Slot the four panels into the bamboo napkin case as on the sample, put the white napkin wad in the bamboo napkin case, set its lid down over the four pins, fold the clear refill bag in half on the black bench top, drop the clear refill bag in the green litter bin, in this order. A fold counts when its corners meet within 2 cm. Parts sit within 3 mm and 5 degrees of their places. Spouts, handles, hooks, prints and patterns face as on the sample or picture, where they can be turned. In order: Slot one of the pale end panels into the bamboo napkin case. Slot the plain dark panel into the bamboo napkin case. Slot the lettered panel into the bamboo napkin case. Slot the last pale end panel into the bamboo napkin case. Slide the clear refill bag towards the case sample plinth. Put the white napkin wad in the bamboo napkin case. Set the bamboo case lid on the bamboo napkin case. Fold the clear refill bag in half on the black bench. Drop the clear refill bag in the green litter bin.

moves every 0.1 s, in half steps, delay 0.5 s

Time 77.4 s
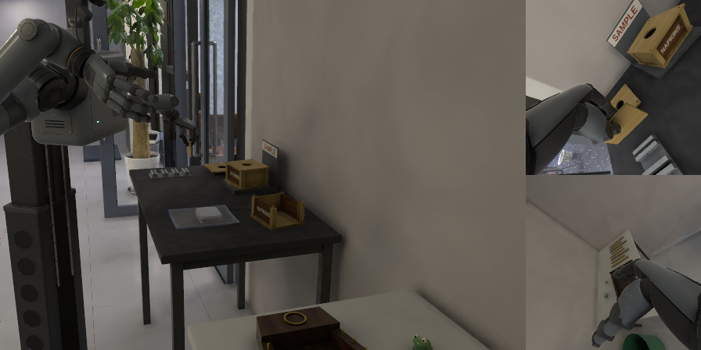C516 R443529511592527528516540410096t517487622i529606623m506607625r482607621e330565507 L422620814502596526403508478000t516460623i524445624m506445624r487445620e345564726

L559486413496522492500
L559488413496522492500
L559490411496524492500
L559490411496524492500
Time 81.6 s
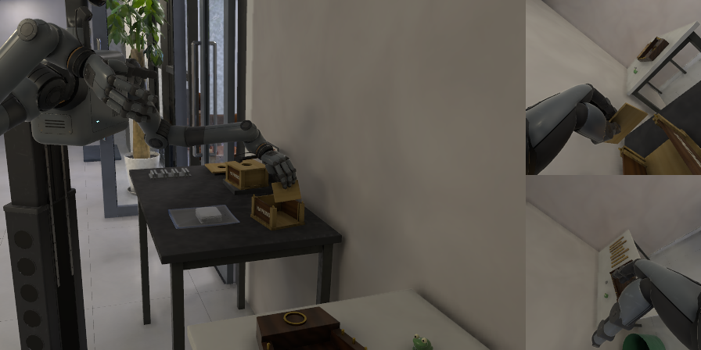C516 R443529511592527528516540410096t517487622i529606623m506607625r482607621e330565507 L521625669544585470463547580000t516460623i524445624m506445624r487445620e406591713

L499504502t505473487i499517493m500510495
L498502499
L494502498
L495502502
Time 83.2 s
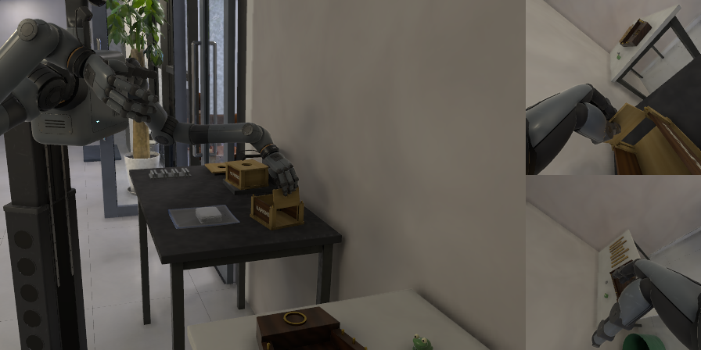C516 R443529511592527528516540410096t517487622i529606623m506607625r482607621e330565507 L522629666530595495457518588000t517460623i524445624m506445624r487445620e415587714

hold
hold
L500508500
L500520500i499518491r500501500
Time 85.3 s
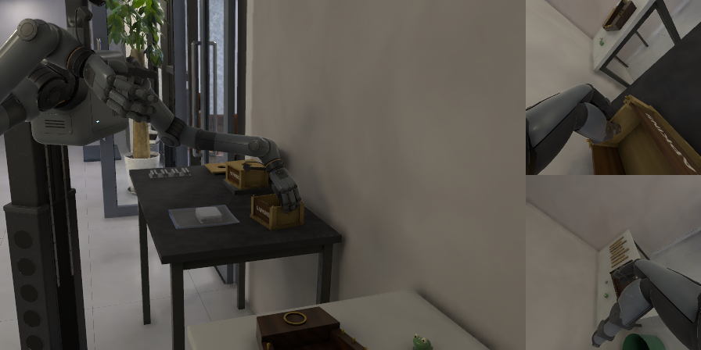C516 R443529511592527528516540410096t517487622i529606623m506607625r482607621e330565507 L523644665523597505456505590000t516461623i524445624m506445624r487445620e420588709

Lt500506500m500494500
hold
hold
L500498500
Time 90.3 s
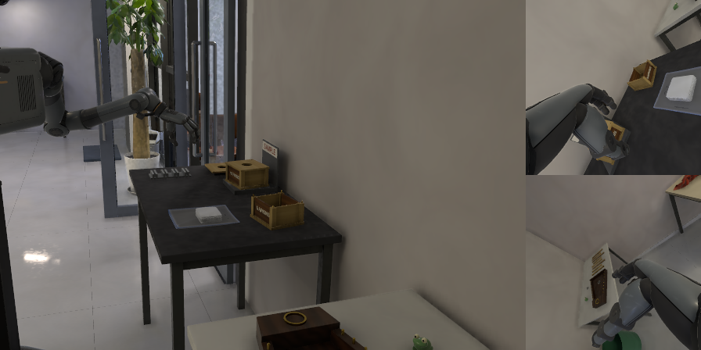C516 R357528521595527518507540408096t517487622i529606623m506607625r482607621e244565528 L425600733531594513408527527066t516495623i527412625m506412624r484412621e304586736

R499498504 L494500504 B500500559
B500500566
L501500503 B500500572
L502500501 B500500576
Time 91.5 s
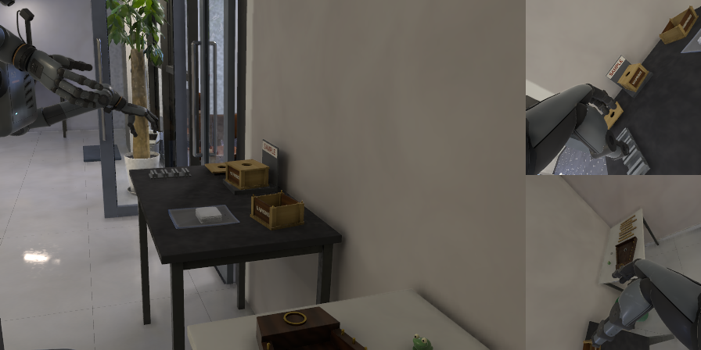C516 R402529565577527558546540420096t517487622i529606623m506607625r482607621e300565522 L370601785522594525405526484066t516495623i527412625m506412624r484412621e257586734

R499500496 L505498498 B502500504
R499500496 L503498497 B509500497
B520500495
B532500493
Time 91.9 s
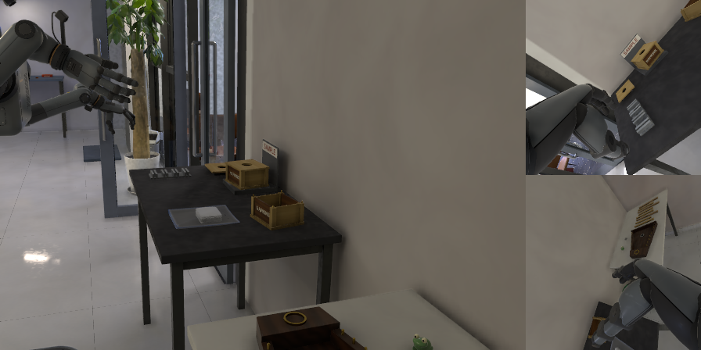C516 R411529582568527568556540428096t517487622i529606623m506607625r482607621e314565524 L349601796518594528408526470066t516495623i527412625m506412624r484412621e246586730

B543500492
B552500490
B559500489
B563499487
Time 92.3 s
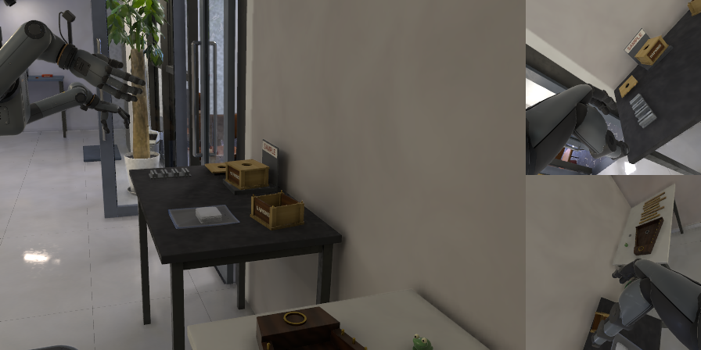C516 R414528585566527570559540429096t517487622i529606623m506607625r482607621e320565527 L346600798517594529409527468066t516495623i527412625m506412624r484412621e248587730

B565499487
B564499489
B561500491
B556500491
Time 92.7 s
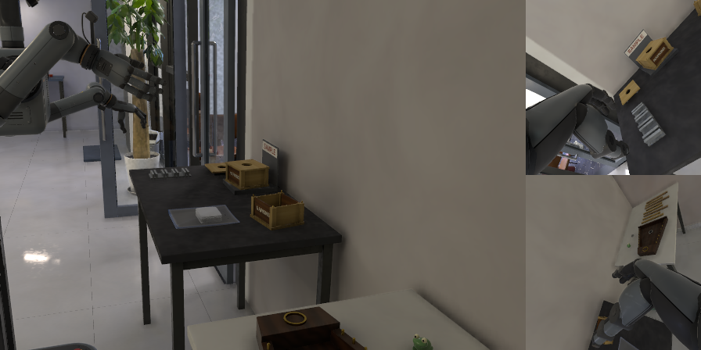C516 R432528589568527568557540428096t517487622i529606623m506607625r482607621e338565533 L369601803518594528408526470066t516495623i527412625m506412624r484412621e270587738

B549500491
B540500491
B529500494
B518500496
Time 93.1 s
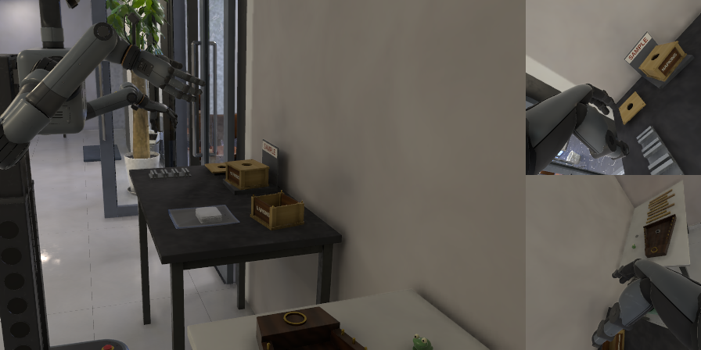C516 R454529592570527566554540426096t517487622i529606623m506607625r482607621e355565538 L398601808518594528407526473066t516495623i527412625m506412624r484412621e293587745

hold
hold
L494498500
hold
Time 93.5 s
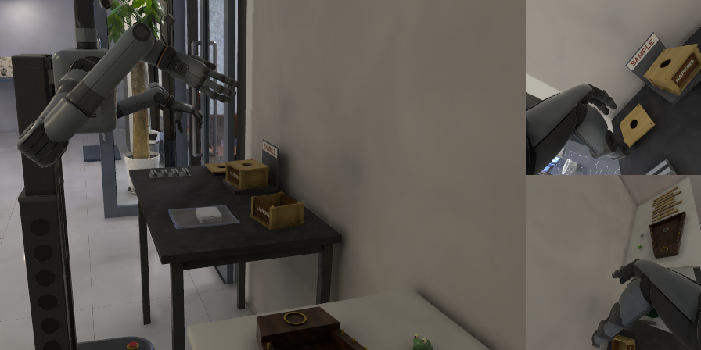C516 R474529595571528564552540425096t517487622i529606623m506607625r482607621e373565543 L424601812519594527407526475066t516495623i527412625m506412624r484412621e317587752

hold
hold
hold
hold
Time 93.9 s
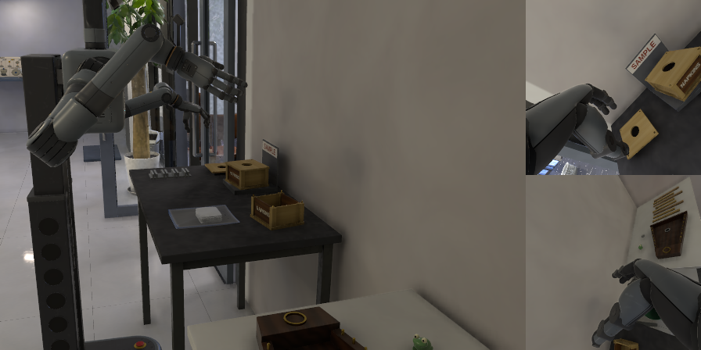C516 R477529595572527564552540424096t517487622i529606623m506607625r482607621e376565544 L429601812519594527406526476066t516495623i527412625m506412624r484412621e322587753

hold
hold
R502502501 L502502501
R502512501e500512500 L502512501e500512500
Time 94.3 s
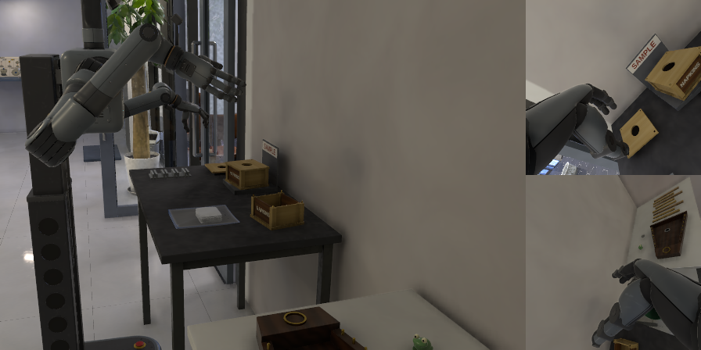C516 R477529595572527564552540424096t517487622i529606623m506607625r482607621e376565544 L429601813519594527406526476066t516495623i527412625m506412624r484412621e322587753

R500528500e500530500 L500528500e500530500
R498542499e497542501 L498542499e498542499
R500550500e495548502 L500550500e499544497
R500550500e494546504 L500550500e499544497
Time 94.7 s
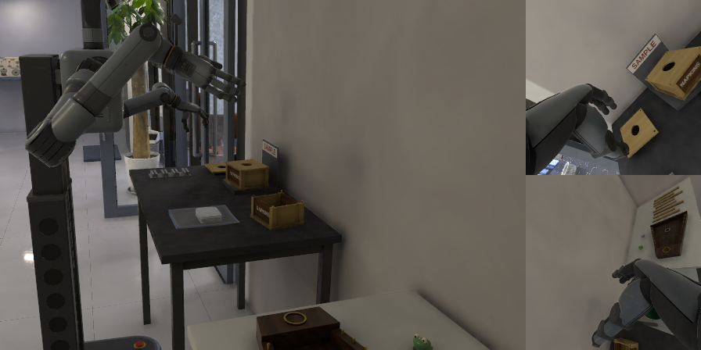C516 R477528595572527564552540424096t517487622i529606623m506607625r482607621e376565544 L428601813519594527407526476066t516495623i527412625m506412624r484412621e322587753

R500544500e497544501 L500544500e501542498
R500540500e500540500 L500540500e500540500
R500532500e506536496 L500532500e501538503
R500518500e510522495 L500516500e501528504
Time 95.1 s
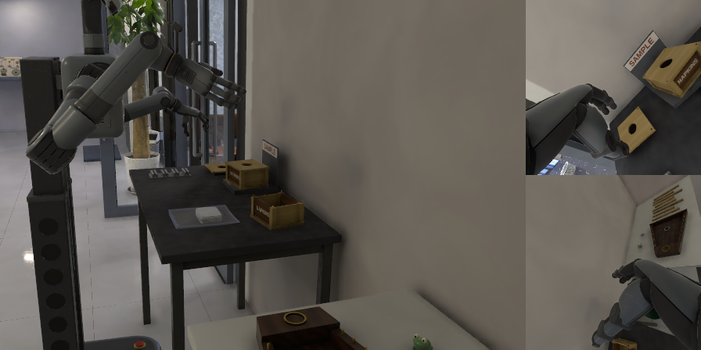C516 R477536595572527564552540424096t517487622i529606623m506607625r482607621e375573545 L428608813519594527407526476066t516495623i527412625m506412624r484412621e322594753

hold
L500500500
hold
hold
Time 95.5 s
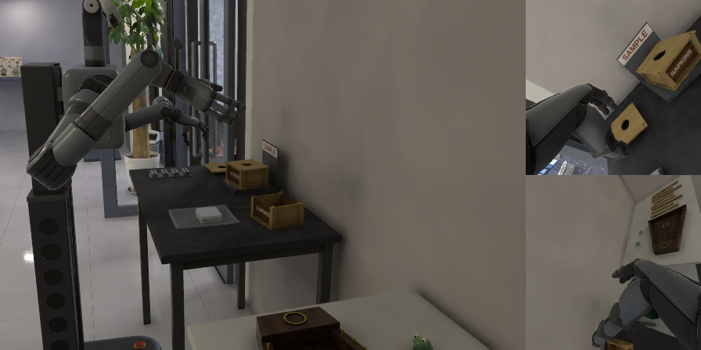C516 R477546595572527564552540424096t517487622i529606623m506607625r482607621e375582545 L428618813519594527407526476066t516495623i527412625m506412624r484412621e322603753

R500504500t500501500i500499500m500499500r500499500
R500508500t500506502i499494501m500493500r501493500
Rt500511502i499489501m500488500r501488500
Rt500514501i499486501m500488500r501489500
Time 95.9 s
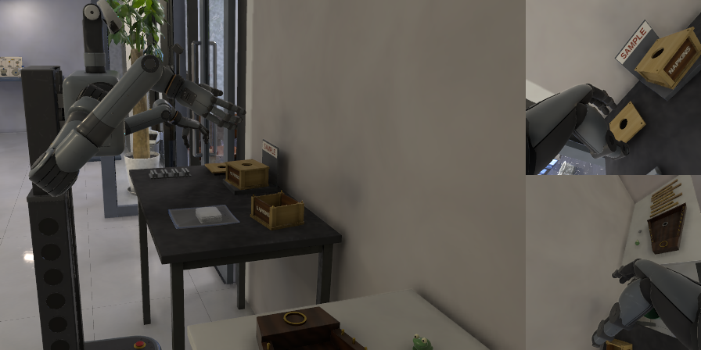C516 R477547595572527564552540424096t517487622i529606623m506607625r482607621e376583544 L429619813519594527407526476066t516495623i527412625m506412624r484412621e322605753

Rt500513500i499488500m500488500r501489500
Rt500509499i499488500m500488500r501488500
Rt500510500i499489500m500488500r501488500
R501500503502500501500i499490500m500488500r501488500
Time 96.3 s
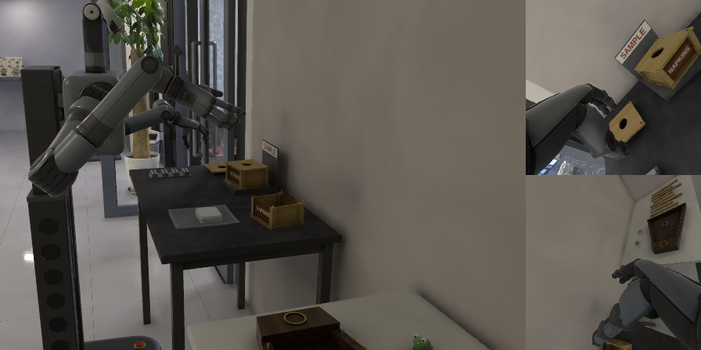C516 R477547595572527564552540424096t517489622i529604624m506605625r482605621e376584544 L428619813519594527407526476066t516495623i527412625m506412624r484412621e322605753

R503500510506498500500t500506500i500495500m500495500r500495500
R504502518513494500500t500504500i500497500m500496500r500496500
R504502529521490501500t500503500
R507502541528488504500t500499500m500499500e513508500
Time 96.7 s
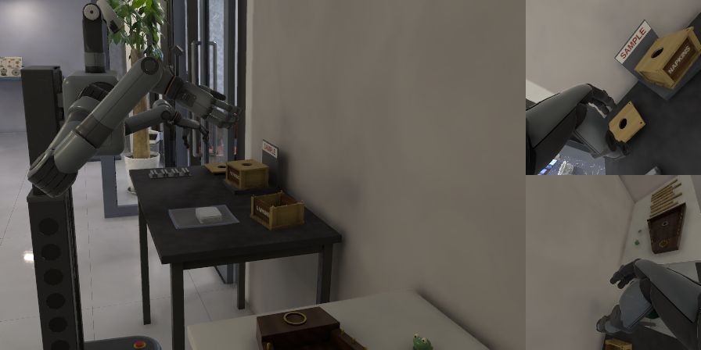C516 R477548595572527564552540424064t517506623i527586625m506587625r484587621e376584545 L428619813519594527407526476066t516495623i527412625m506412624r484412621e322605753

R508500549537486505500t500506500i500496500m500498500e516508502
R507498558544484507500t500501500i500499500m500499500e520514505
R504494565552480510500t500505500i500498500m500498500e523516508
R502492571559478513500t499500500i500502500m500501500e524518509
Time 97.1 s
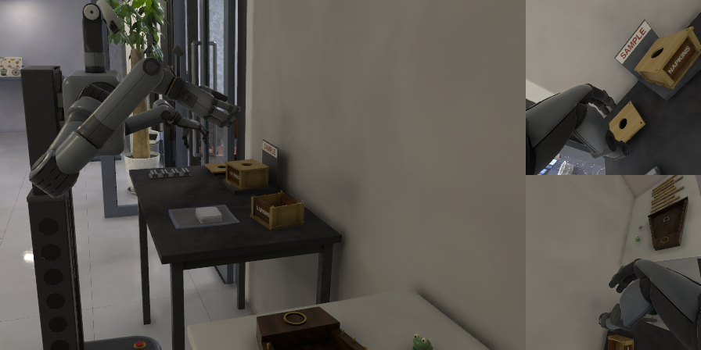C516 R477548597571524567553544428050t517512624i526579625m506579625r485579621e376584545 L428619813519594527407526476066t516495623i527412625m506412624r484412621e322605753

R502488573565478519500e530520511
R501484575572476525500t500499500m500501500e536520513
R502480577576476531500e538520513
R501478575580474539500e539520516
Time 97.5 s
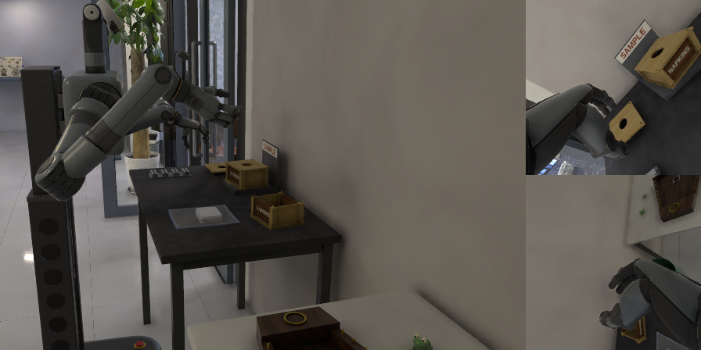C516 R479547608563507578558563448044t517516624i526576625m506577625r485578621e380587546 L428619813519594527407526476066t516495623i527412625m506412624r484412621e322605753

R504476572583474547500e540520519
R508478567584472555500e544520520
R513482564584472564500e548520521
R520490562582472574500e549518524
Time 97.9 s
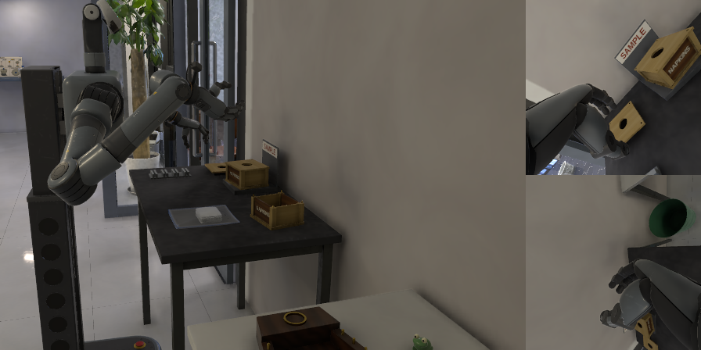C516 R478543624551475583551586494045t517516624i526577625m506578625r485578621e387590548 L428619813519594527407526476066t516495623i527412625m506412624r484412621e322605753

R526502564579470583500e548516526
R532516566574470590500e548514528
R537532570568470596500e548512528
R538550577562472601500e549508528
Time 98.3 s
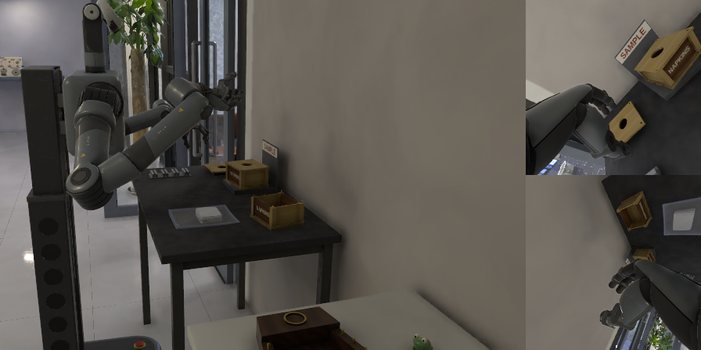C516 R479537639551446567516582555045t517516624i526578625m506578625r485578621e396594551 L428619813519594527407526476066t516495623i527412625m506412624r484412621e322605753

R536568585555474607500e548506528
R529584591548476610500e547502529
R520598598539480611500
R509606601533486611500
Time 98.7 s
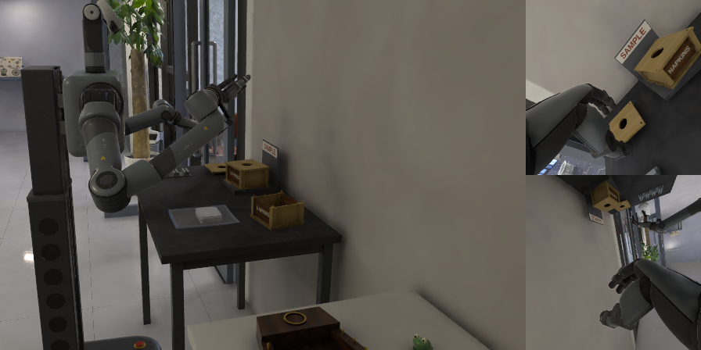C516 R486537653573451547463530588045t517516624i526578625m506578625r485578621e407597557 L428619813519594527407526476066t516495623i527412625m506412624r484412621e322605753

R499606599524492611500
R485602596517498608500
R475596589507506600500e564470535
R465586575498514589500e566462536
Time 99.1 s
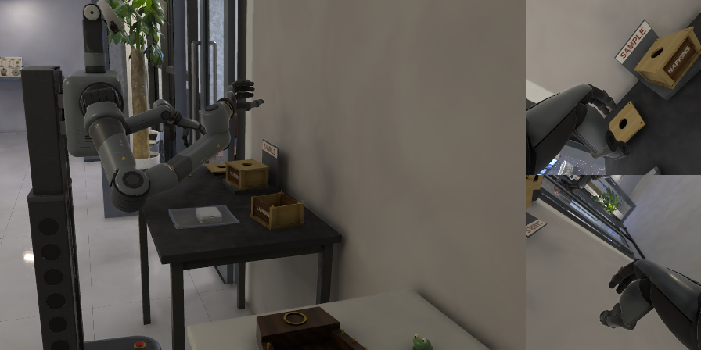C516 R495556674585504553457448573045t517516624i526578625m506578625r485578621e421599565 L428619813519594527407526476066t516495623i527412625m506412624r484412621e322605753

R461576556490518577500e564456535
R461572537485522565500e558454533
R463568521481526555500e553452531
R464566504477528547500e546450531
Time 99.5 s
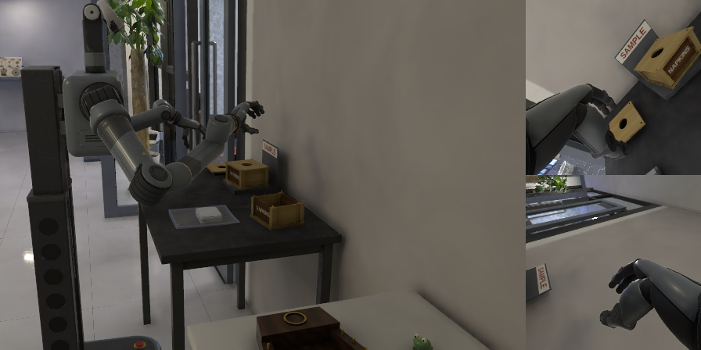C516 R494578693561551561504421562045t517516624i526578625m506578625r485578621e430596571 L428619813519594527407526476066t516495623i527412625m506412624r484412621e322605753

R467562492473528539500e541452529
R473558482472528530500e535454527
R478550473472528524500e529458525
R482542466474528518500e524460521
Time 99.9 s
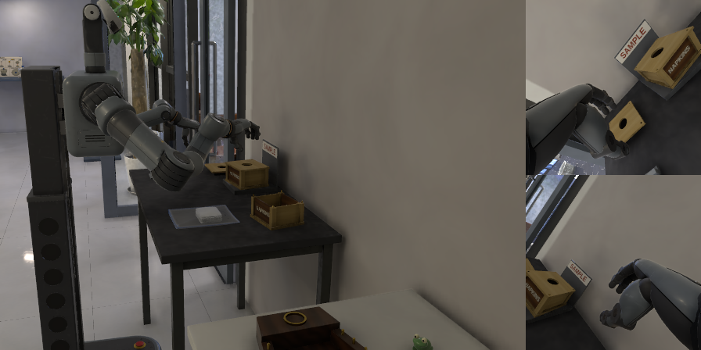C516 R483600706526583549559447560045t517516624i526578625m506578625r485578621e445586581 L428619813519594527407526476066t516495623i527412625m506412624r484412621e322605753

R486536463476526513500e520464520
R489530464478522509500e517468517
R492522468481518506500e514472515
R497516473484514503500e511478512
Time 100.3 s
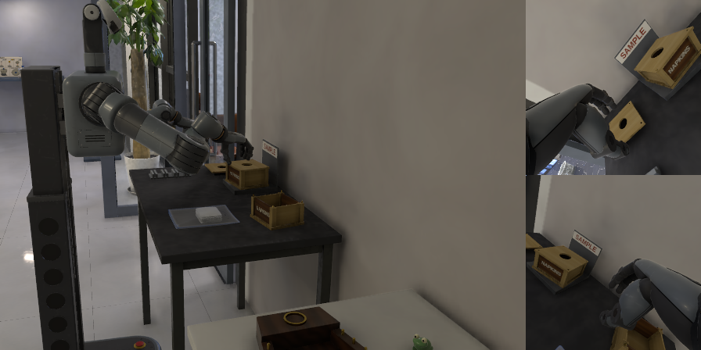C516 R476614703509596527582477552045t517516624i526578625m506578625r485578621e453576586 L428619813519594527407526476066t516495623i527412625m506412624r484412621e322605753

R498510480489512502500e507486509
R498506487491508501500e506490506
R498502493
hold
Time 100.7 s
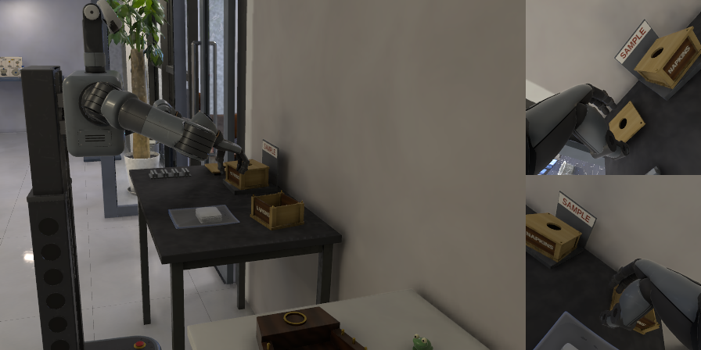C516 R473621694504599509592493538045t517516624i526578625m506578625r485578621e457569590 L428619813519594527407526476066t516495623i527412625m506412624r484412621e322605753

hold
hold
R500510500
R500524500
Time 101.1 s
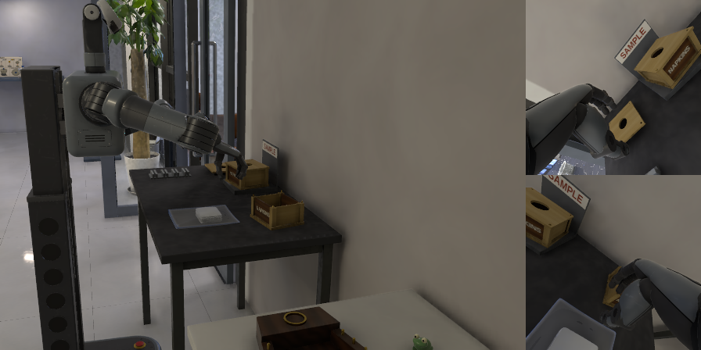C516 R473623690503600501595496531045t517516624i526578625m506578625r485578621e458567591 L428619813519594527407526476066t516495623i527412625m506412624r484412621e322605753

R501548503
R501566504
R501580503e490534509
R501582503e490532509
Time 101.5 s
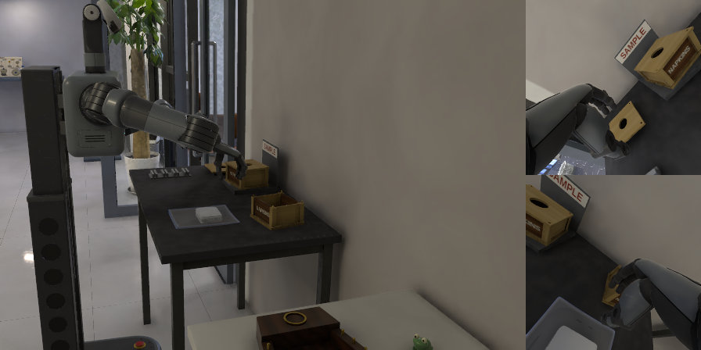C516 R473624690503600501595496531045t517516624i526578625m506578625r485578621e458567591 L428619813519594527407526476066t516495623i527412625m506412624r484412621e322605753

R499570502e491530507
R497554501e492526506
R498544499e492520504
R500538500e492518504
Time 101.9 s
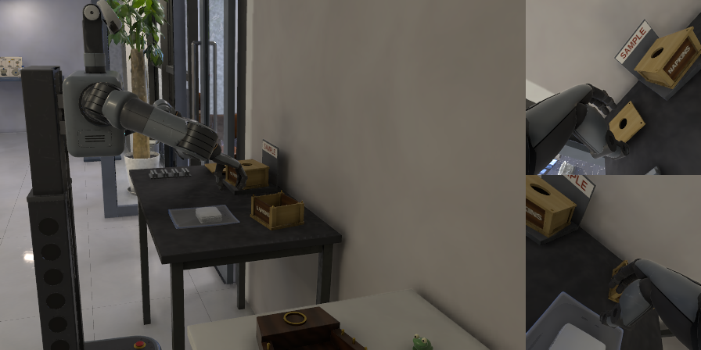C516 R473638691503600501595497531045t517516624i526578625m506578625r485578621e456574593 L428619813519594527407526476066t516495623i527412625m506412624r484412621e322605753

R501534498e494514504
R500526500
hold
R500504500
